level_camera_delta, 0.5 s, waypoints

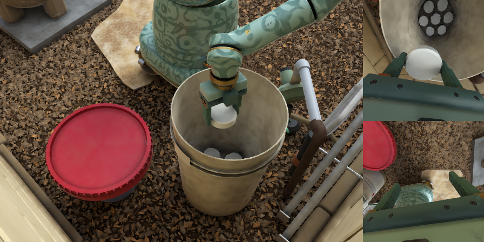R -467 626 991, -1 100 0, -71 -1 71, 110. L 92 764 544, 3 99 -13, 90 3 43, 75. Camera 1326, -2 82 57, 100 2 0

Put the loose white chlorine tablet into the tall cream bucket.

R500500500500500500500 L541520494498512498494
